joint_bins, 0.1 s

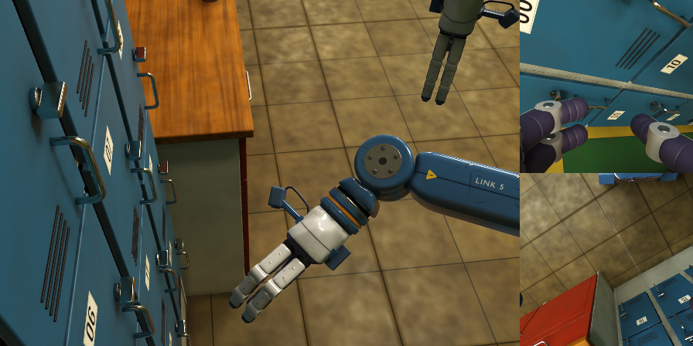R joints 155 0 45 0 -109 -90, 550 -225 1245, 0 0 -100, 0 100 0, 126, tips 0 -75 146, 12 74 147, -12 74 147. L joints 153 -14 68 -47 -64 98, 687 284 1210, 46 74 -50, -2 -55 -83, 32, tips 0 27 144, 12 -22 145, -12 -22 145. Torso joints 612. Camera 559 565 1817, 25 -60 -76, -92 -38 0

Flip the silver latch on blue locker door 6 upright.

128 128 128 128 128 128 255 128 128 128 128 128 128 128 128 128 125 127 133 110 137 138 63 128 137 131 128 120 130 128 120 130 128
